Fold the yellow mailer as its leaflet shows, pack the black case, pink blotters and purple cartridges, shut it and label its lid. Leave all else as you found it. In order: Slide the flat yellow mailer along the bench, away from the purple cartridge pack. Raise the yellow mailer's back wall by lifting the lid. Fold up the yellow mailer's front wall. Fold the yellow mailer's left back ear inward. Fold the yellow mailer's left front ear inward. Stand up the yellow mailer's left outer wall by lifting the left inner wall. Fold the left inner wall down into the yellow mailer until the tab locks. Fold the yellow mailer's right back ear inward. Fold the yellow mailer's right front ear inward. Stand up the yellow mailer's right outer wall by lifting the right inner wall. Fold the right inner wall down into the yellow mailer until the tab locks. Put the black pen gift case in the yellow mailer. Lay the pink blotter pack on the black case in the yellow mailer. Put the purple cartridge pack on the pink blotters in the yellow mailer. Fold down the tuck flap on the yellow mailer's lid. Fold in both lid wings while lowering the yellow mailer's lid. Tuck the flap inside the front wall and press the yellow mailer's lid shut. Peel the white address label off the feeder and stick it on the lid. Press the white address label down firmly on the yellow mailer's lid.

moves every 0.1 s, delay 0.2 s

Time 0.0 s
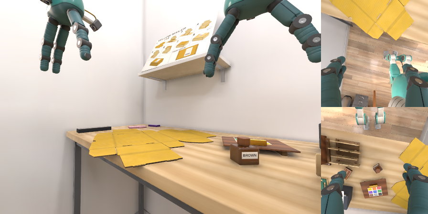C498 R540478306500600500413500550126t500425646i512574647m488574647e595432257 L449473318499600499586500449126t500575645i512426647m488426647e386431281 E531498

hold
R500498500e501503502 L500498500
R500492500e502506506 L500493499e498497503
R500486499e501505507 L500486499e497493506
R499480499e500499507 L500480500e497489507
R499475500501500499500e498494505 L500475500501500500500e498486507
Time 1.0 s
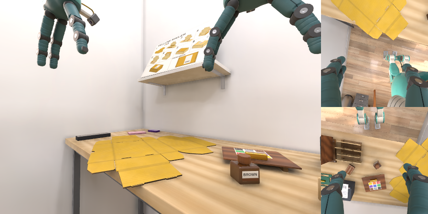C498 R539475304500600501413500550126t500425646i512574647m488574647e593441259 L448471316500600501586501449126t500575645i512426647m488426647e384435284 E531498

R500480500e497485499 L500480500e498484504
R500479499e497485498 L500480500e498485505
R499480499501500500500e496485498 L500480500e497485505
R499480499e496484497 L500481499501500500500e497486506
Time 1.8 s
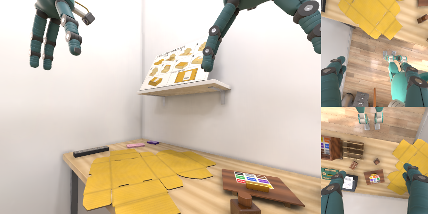C498 R537477302501600502413499550126t500425646i512574647m488574647e588448254 L446473314500600502586501449126t500575645i512426647m488426647e382442287 E531498

R501486501499500500500e491488493 L501485501e505508525
R501493502e490492493 L502491502499500501500e505503517
R501501502498500501500e494502497 L502498503498500501500e504500508
R501504502e498507501 L501502502
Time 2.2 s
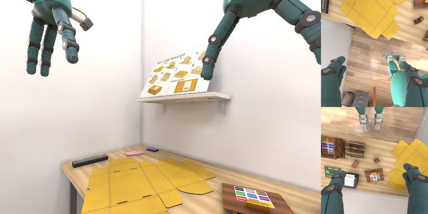C498 R537483301501600501413500550126t500425646i512574647m488574647e584454250 L446479313500600501586500450126t500575645i512426647m488426647e383455295 E531498

hold
hold
hold
hold
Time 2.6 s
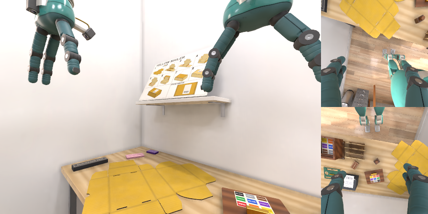C498 R537486301499600500413500550126t500425646i512574647m488574647e583457251 L446481314500600499586500449126t500575645i512426647m488426647e383457295 E531498

Lt500503499i500497499m500497499
Lt500511494i500489495m500489495
Lt500520487i500479488m500479488
Lt500524482i500476484m500476484
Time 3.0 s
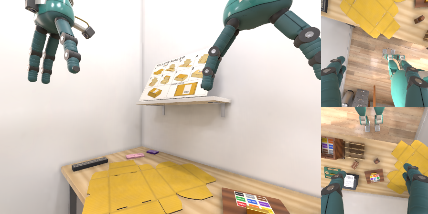C498 R537486301500600500413500550126t500425646i512574647m488574647e583457251 L446481314500600499586500449126t500579644i512423645m488423645e383456295 E531498

R500499499 Lt500517485i500481486m500481486
hold
hold
hold
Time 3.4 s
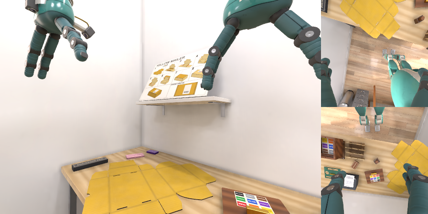C498 R537485301500600500413500550126t500425646i512574647m488574647e583457251 L446481314500600499586500449126t500601627i512399630m488399630e383456295 E531498

hold
Rt500497499i500503499m500503499
Rt500489493i500511494m500511494
Rt500480487i500521488m500521488
Rt500476482i500524484m500524484
Rt500482485i500519486m500519486
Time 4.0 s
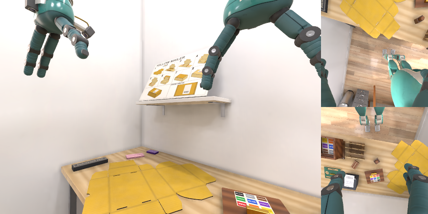C498 R537485301500600500413500550126t500419642i512580644m488580644e583457251 L446481314500600499586500449126t500601626i512398628m488398628e383456295 E531498

Rt500491491
Ri500505496m500505496
hold
Rt500501501i500498501m500498501 Lt500499501i500502501m500502501
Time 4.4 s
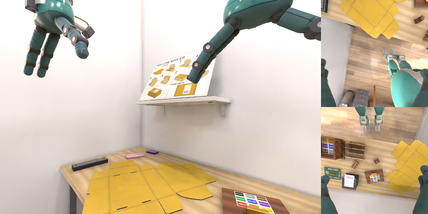C498 R537485301500600500413500550126t500399626i512600630m488600630e583457251 L446481314500600499586500449126t500601626i512398628m488398628e383456295 E531498

R500499500t500510509i500487508m500487508 L500499500t500490509i500512507m500512507
R500498500t500512510i500487508m500487508e500495498 L500498500t500488510i500513508m500513508
R500498500t500512510i500488508m500488508e500494498 Lt500488510i500513509m500513509
Rt500512509i500490507m500490507 Lt500488509i500512508m500512508
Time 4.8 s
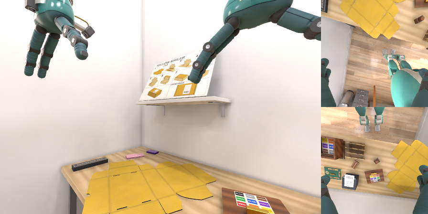C498 R537485301500600500413500550126t500406632i512592635m488592635e583457251 L446480314500600499586500449126t500594632i512407634m488407634e383457296 E531498

Rt500511508i500488508m500488508 Lt500489508i500513509m500513509
Rt500512508i500487508m500487508 Lt500488508i500513508m500513508
Rt500512505i500487505m500487505 Lt500488505i500513505m500513505
Rt500511503i500487503m500487503 Lt500489503i500514503m500514503
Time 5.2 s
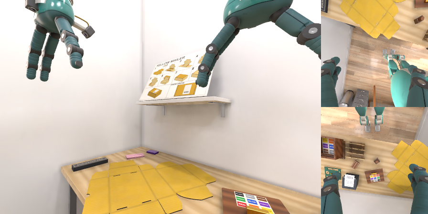C498 R537485301500600500413500550126t500419642i512579644m488579644e583456250 L446480314500600499586500449126t500581642i512420644m488420644e383457296 E531498

Rt500508501i500489501m500489501 Lt500492501i500511501m500511501
Ri500488500m500488500 L501501500t500497500i500512500m500512500
Rt500502500i500489500m500489500 L504503501498499499500t500498500i500511500m500511500
Rt500507500i500489500m500489500 L507507502495498497500t500493500i500511500m500511500
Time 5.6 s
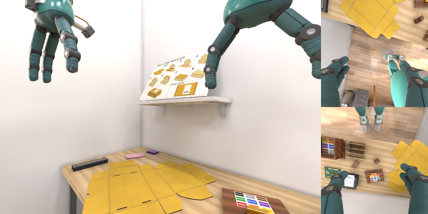C498 R537485301500600500413500550116t500431646i512564647m488564647e583456250 L446480314500600499586500449116t500570646i512436647m488436647e383457296 E531498

Rt500510500i500496500m500496500 L511512503493497495500t500490500i500505500m500505500
Rt500511500i500496500m500496500 L515516504491496494500t500489500i500504500m500504500
Rt500509500 L518519505489494493500t500491500
Rt500503501i500494500m500494500 L520523507487493492500t500497501i500506500m500506500e502511506
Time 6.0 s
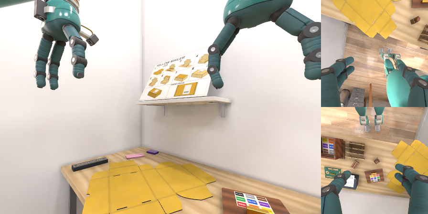C498 R537485301500600500413500550098t500440646i512555647m488555647e583456250 L451485315506599490588490454097t500560646i512446647m488446647e384460298 E531498

Rt500500499i500499500m500499500 L523527508485490490500t500500499i500501500m500501500
Rt500500499i500499500m500499500 L525531508484488489500t500499500i500501500m500501500
Rt500510500i500494500m500494500 L526536510482485489500t500490500i500506500m500506500
Rt500503500i500501500m500501500 L528539512480482489500t500497500i500498500m500498500
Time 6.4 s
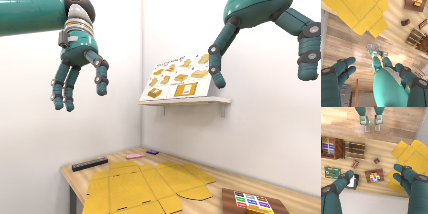C498 R537485301500600500413500550091t500443645i512552647m488552647e583456250 L461496317522593470591469471091t500557646i512449647m488449647e386466301 E531498

L530537510480480489500e503523506
Rt500497500i500504500m500504500 L534527504482480488500e501519503
L539512498483481487500e501515502
L544499493483482486500t500501500e503512503
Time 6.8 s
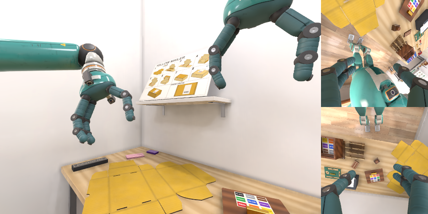C498 R537485301500600500413500550088t500447646i512552647m488552647e583456250 L475510320547576455587451508088t500553646i512448647m488448647e387476304 E531498

L545489491482481485500e501510501
L544485493480480486500e501511501
L542482496477479486500e501511501
L540481499474478487500e503511502
